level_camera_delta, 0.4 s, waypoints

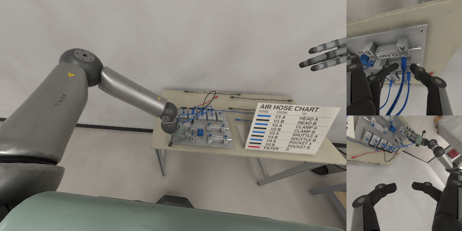R 434 187 386, -74 62 27, -61 -43 -67, 30, tips 0 -25 129, 23 99 132, 0 23 131, -23 102 129. L 23 607 396, 16 88 44, -94 0 35, 24, tips 0 21 145, 23 -98 133, 0 -20 147, -23 -101 130. Base. Head 6 49. Camera 1552, 0 76 65, 100 0 0

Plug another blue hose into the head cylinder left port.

R500500500t500500500i500504497m500500500r500500500 L476421433500500500500t500501500i500496495m500500500r500499500 B500500500 E500499
